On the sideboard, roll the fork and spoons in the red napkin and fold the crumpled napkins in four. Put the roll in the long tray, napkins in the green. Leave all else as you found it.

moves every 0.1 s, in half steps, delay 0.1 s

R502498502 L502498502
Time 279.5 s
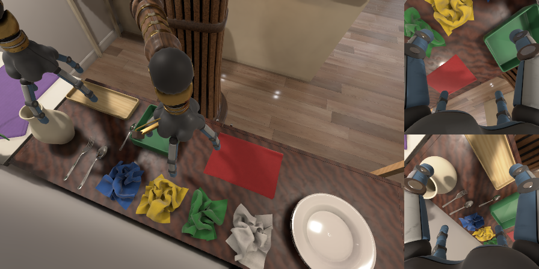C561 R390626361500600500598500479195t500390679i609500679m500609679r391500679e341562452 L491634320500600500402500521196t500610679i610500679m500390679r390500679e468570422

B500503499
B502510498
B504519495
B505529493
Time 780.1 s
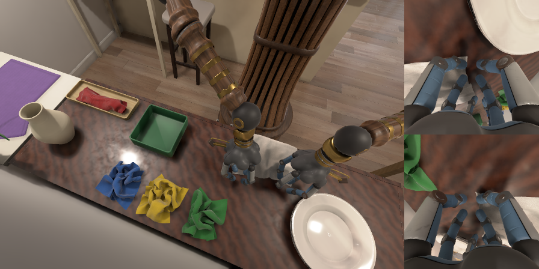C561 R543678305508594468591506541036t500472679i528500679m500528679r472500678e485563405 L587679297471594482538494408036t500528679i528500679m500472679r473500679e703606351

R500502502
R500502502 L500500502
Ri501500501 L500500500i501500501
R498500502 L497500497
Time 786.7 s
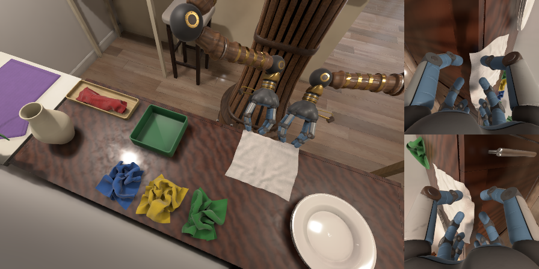C561 R568686360476561424580556520060t500460679i539500679m500540679r461500679e494594408 L604686345465561429544444430060t500540679i540500679m500460679r460500679e731627385

R492500481t500501500i499500500m500498500r501500500 L492498481t500498500i498500500m500502500r502500500e493502497
R491496486m500499500 L495496489t500496499i495500499m500505499r505500499
R492494492t500503500i497500500m500496500r503500500 L499494494t500498500i498500500m500502500r502500500
R495494497t500503499i497500499m500496499r504500499 L502492498t500499500i498500500m500502500r501500500
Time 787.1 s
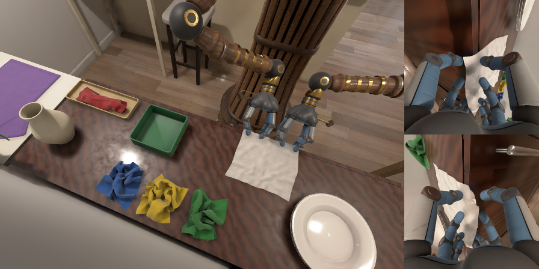C561 R567686355476561424580556520058t500461679i539500679m500539679r461500679e493592407 L602686341465561429544444430057t500538679i538500679m500462679r462500679e730627384

R496494501t500506498i492500497m500491497r508500497 L504492501t500496499i495500498m500505498r505500498
R497492505t500504500i496500500m500497500r504500500 L505494503t500495500i496500500m500504500r504500500
R495492507t500501500i498500500m500497499r502500500 L505494503i496500501m500504501
R495494507t500503499i495500498m500494498r505500498 L505492503t500497500r502500501
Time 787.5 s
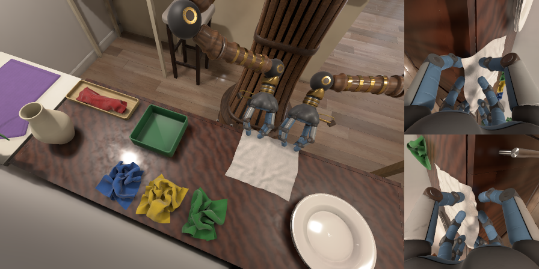C561 R566685355476561424580556520046t500466678i533500677m500532678r467500677e492591408 L603685340465560429544444430048t500534678i534500678m500466678r466500678e731626384

R495494507t500505498i493500497m500492497r507500497 L507494503t500496500i496500500m500504500r504500500
R493494508t500503501i498500501m500498501r502500501 L509494502t500496500i495500499m500505499r504500500
R494494510i498500503m500500503 L509494502t500496501i494500500m500506500r504500501
R492496510t500501502i500500503m500500503r500500503 L509496504t500496500i495500500m500505500r504500500
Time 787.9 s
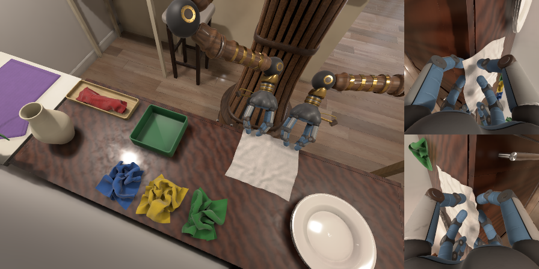C561 R565684356476561424580556520037t500470677i528500676m500527676r472500676e491590408 L605684341465560429544444430040t500529679i530500679m500470679r469500678e732625384

R492496510t500504501i497500501m500497501r503500501 L509496504t500495500i495500500m500505500r505500500
R494496510t500505500i495500500m500495500r505500500 L509496504t500499499i498500499m500502499r502500499
R494498510t500506500i494500500r506500500 L507498503t500496498i494500497m500506497r506500497
R495498507t500503498i495500498m500495498r504500498 L505498503t500498500i498500500m500502500r502500500
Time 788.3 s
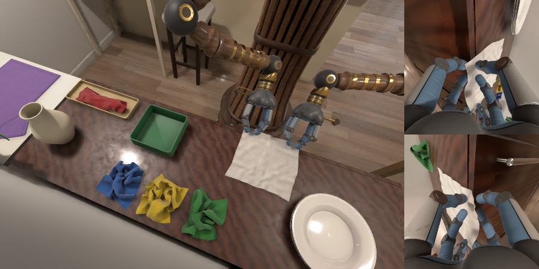C561 R564683357476561424580556520035t500472679i528500679m500526679r472500679e490589409 L607683341465560429544444430030t500525679i525500679m500475679r474500679e734623384

R497498505t500506497i491500496m500491496r509500496 Lt500499500i499500500m500501500r501500500
Rt500501500i499500500m500499500r501500500 L502498502t500498499i496500498m500504498r504500498
Rt500500501i499500500m500499500r501500500 Lt500500501i500500501m500500501r500500501
Rt500502499i496500498m500497498r503500498 Lt500500501i499500500m500501500r501500500
